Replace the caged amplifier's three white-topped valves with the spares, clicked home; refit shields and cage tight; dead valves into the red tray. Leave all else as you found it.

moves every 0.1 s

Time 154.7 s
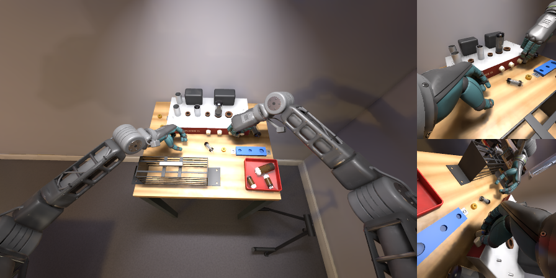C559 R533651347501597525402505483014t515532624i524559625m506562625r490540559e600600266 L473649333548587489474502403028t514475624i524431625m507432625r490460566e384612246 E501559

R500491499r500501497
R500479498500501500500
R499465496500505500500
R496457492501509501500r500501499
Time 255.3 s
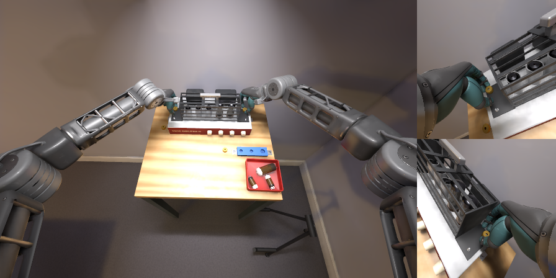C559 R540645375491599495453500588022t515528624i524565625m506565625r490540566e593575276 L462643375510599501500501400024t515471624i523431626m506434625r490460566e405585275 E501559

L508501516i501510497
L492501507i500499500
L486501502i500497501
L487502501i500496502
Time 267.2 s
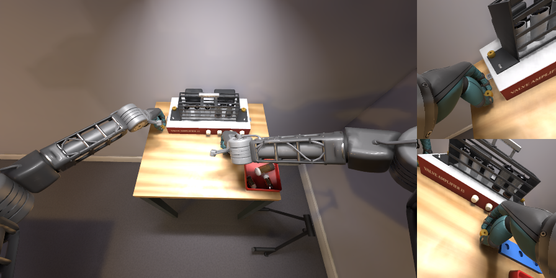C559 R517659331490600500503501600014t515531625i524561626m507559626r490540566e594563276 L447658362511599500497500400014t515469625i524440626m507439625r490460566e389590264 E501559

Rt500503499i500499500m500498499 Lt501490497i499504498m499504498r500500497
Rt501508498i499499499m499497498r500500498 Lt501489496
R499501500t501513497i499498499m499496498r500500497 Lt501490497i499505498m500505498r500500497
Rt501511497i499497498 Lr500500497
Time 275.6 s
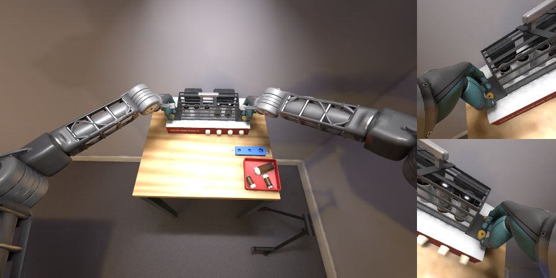C559 R541645365490600499504501600024t512526625i523564625m506565625r490540565e597561274 L460643367511599500497500400028t518478625i524435626m506435625r490460566e397585272 E501559

R486498505t504503499 L486500490t494491498
R489498503t505506499e493496502 L490500475t497492498
R492499488t506510499m501503501 L500500478t500498500
R499500475t504509499 L509499492t502501500
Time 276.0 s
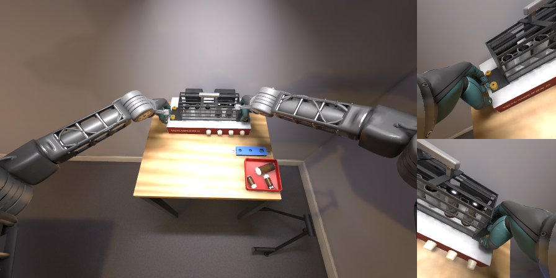C559 R537644363490599500504501600023t516528624i524565626m506565625r490540566e596560275 L456643361510599500498501400021t513469623i524432626m506435625r490460566e391585267 E501559

R509501478t500502499 L517499498t502502501
R513502488t498499500m500498499 L521499498i500504499
R517504494t498497501m499491498 L524499497i501505498
R521505495t499498501m498488497 L523500498i501510498
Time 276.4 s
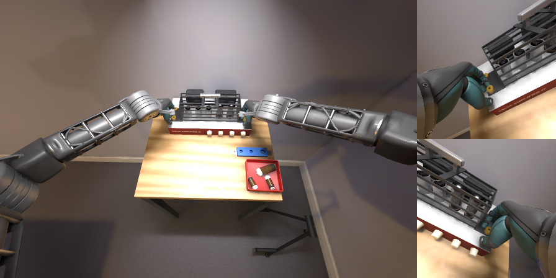C559 R540644358489599501504500600027t515529624i524566626m508575628r490540566e602559271 L461642361510599501498501400026t515471624i524427627m506434625r490460566e394586269 E501559

R519505494m498486496 L515501509i500512498
R517506495i497493498m499488496e507498496 L508502519i499508498e518497512
R509504510i496487497m500497499e493500504 L500502516i500501500m500504499
R496501525i497485497m501503501 L492500506i500497501m500501500
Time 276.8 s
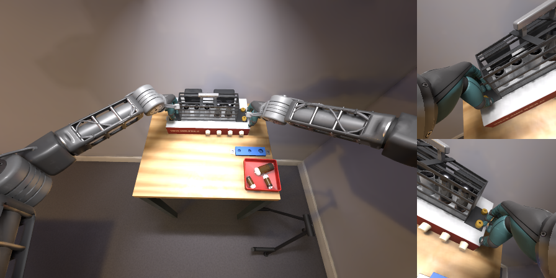C559 R546645359490599500504500600021t515528625i524567626m506561624r490540566e603559271 L464643367511599500497500400020t515472625i524439624m506435625r490460566e399585273 E501559

R487499521i499495499 L486500501i500496501
R486499507i500501500 L485501503
R487498501i501503501 L486502504
R486498503 L486501503t494494498i500499500
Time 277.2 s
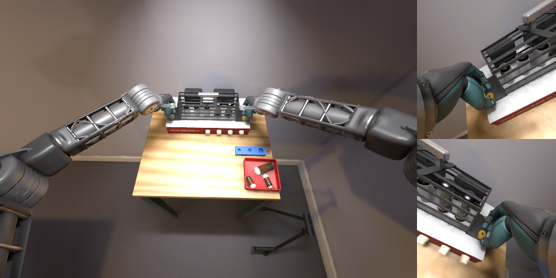C559 R541645364490599499504501600023t512526625i523564625m507564625r490540566e597560274 L460643367511599500497500400027t518478626i524435625m506435625r490460566e397585272 E501559

R487498505m500501501 L487500490t495492498
R490498505t505506499 L490500476t497492498
R494500504t505509498 L494501478t501499500
R498500502t503509498m500503501 L498500491
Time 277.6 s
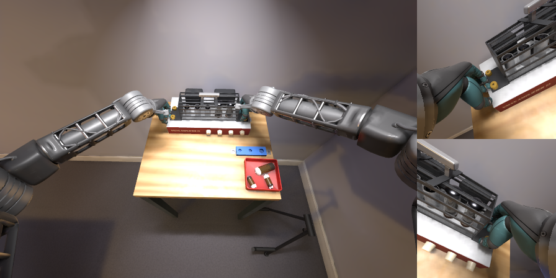C559 R537644366490599500504501600022t516527625i524565625m506563625r490540566e595561276 L455644361511599500498500400020t513470623i524434625m506435625r490460566e390585267 E501559

Rt500503499m500504501 Lt502502501i500501500
Rt499499500
R501501498t498498501 L502499500
R501501485t498498501m500504501e509494495 L507499500i500502500
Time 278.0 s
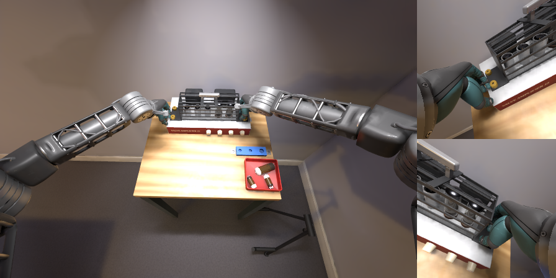C559 R537644366490599500504500600020t516529624i524565625m506565625r490540566e595561275 L456643360511599500498500400022t515472624i524434625m506435625r490460566e390585267 E501559

R502501473m500504501e516490491 L512499500
R507501477m500501500e516492491 L517499499
R513501489m500497499 L521498499
R517503495m499490498 L525498498
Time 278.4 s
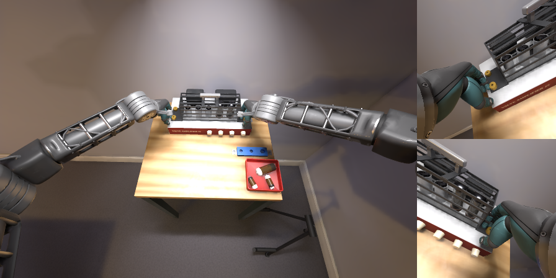C559 R538644358489599501504500600028t515528625i524565625m508576628r490540566e601558272 L457644361509600500499500400021t515472624i521436625m506435625r490460566e393586268 E501559

R521504496m498486497 L528497499
R521504495m498484496 L528498511i503499500
R521504496m499483495e510506495 L522500520i503505499
R512504509i496490498e499511502 L502503515i501503499
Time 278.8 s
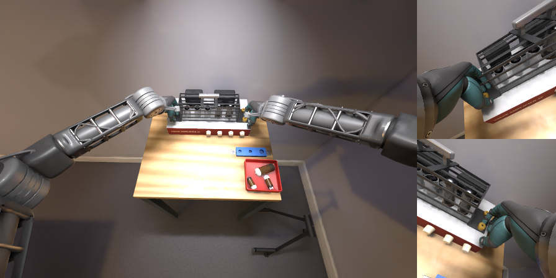C559 R544645358489599501504500600027t515528625i527576627m506564625r490540566e605559270 L464643364510599500498500400022t515472624i524434626m506434626r490460566e399586272 E501559

R494502524i497488498m500501501e485513510 L490501505e498495500
R486499522i499497500m501505502e482508511 L485500502i499500500e493496497
R487498509i501500500m501506502e489503506 L485501503i499499500
R488499501i501502501e492500504 L486502503t494496499
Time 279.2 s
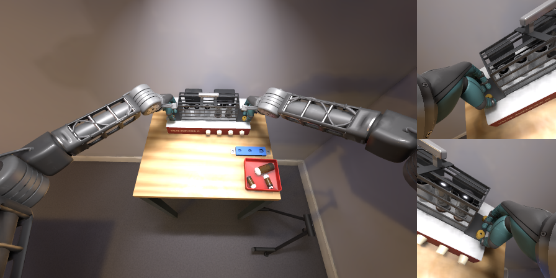C559 R542645365490599499504501600022t512527625i523564625m506564625r490540566e599562273 L461643367511599500497500400027t520477625i523435625m506435625r490460566e397585272 E501559

R486498502i501502500e491500505 L485501503t493494498
R486498505t505502499i500501500m500501500e491499504 L485500490t493492498
R489498503t506505499 L490500475t496491498
R493499489t506509499 L500500478t500498500
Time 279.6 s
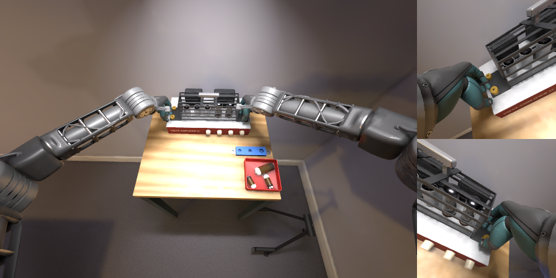C559 R538644365490599500504501600026t515524625i524565625m506564625r490540566e596562275 L456643362511599500497500400021t513470624i523434625m506435625r490460566e392585268 E501559

R499500475t503508499m500502501 L509499492t502501501
R508501478t500502500 L517498499i501502500
R513502489t498499500 L520498498
R517504494t498498500m499491498 L524498497i502503500
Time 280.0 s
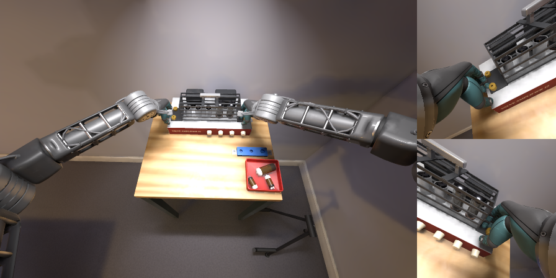C559 R538644358489599501504500600025t517530624i524565625m508574628r490540566e602561271 L458643361509600500499501400024t514471625i522429626m506435625r490460566e393585268 E501559

R521505495m498488497 L525499498i501508499
R520505493m498486496 L515501510i500512498
R517506495i498493499m499488496e507497495 L509502520i500508498
R509505510i497487498m500497499 L500502516i500501500m500504499
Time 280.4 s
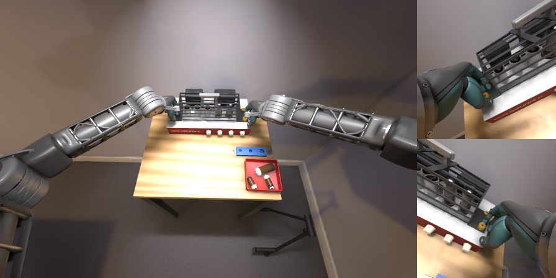C559 R545645358489599501504500600025t515529624i525576627m506562624r490540566e605561270 L464643366511599500498500400020t514472625i524438625m506434626r490460566e398586272 E501559

R496502524i497485497m501503501 L492501505i500497501m500501500
R487499521i499494498 L485501501
R487499508i500501500 L485502502i500498500
R488498501i501503501 L485502504
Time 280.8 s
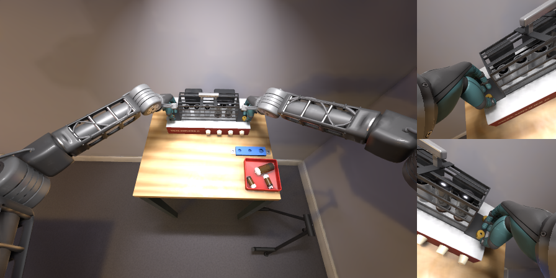C559 R542645365490599499504501600021t513527624i523562624m507564625r490540566e599562274 L461643367511599500497500400026t520476626i524435626m506435626r490460566e397586272 E501559

R486498502m500501500 L485501503t494494499
R486498505t504502500 L486500490t494492498m500499500e485497491
R489498503t505505500 L491500476t496492498e477497485
R494499489t505508499m500502501 L500500478t500499499e485498490
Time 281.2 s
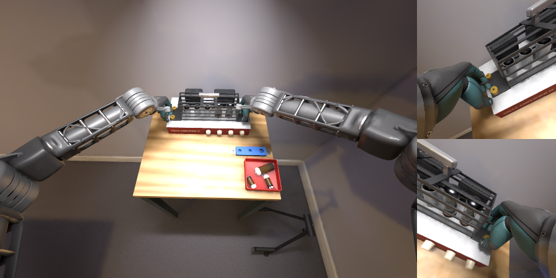C559 R537645365490599500504501600025t515524625i524565625m506564625r490540566e596563275 L456643363511599500497501400021t513470624i524434626m506435626r490460566e392585268 E501559

R500500475t503507499m500502501 L509500491t502501500
R508501478t500501499e516493491 L517499498
R513502488t498499500m500498499e512496493 L521499499i500504500
R517504494m499491497e510498494 L524498497i501505499
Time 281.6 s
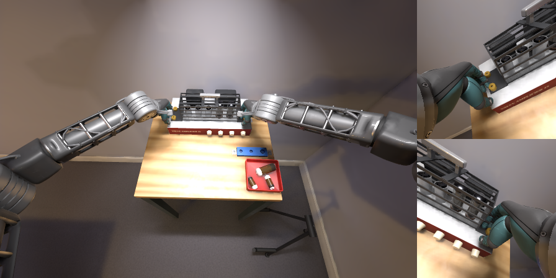C559 R538644358489599501504500600025t516530624i524565625m508575627r490540566e602560272 L459643361510600501499501400025t515471624i523428627m506434626r490460566e393585268 E501559

R521505495m498488497e510500494 L523499498i501510498
R519505494m498485496e510500494 L514501509i500511497
R518506495m499486496e508500495 L508502520i499507498m501506498
R510505510i496488498m500495498 L500502516i499500500m500505498
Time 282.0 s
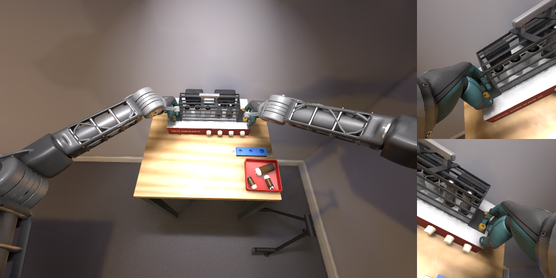C559 R544645358489599501504500600026t515529624i526576627m506562624r490540566e605560270 L464643366511599500498500400020t515471624i524438624m506434626r490460566e398585272 E501559

R498503524i496484497m501503501 L492502505i500497501m500501500
R487499520i498493499 L485501501
R486499508i500500501m500504502 L485501503
R488499501t501500500i501503501m500502501 L486502504t494497500
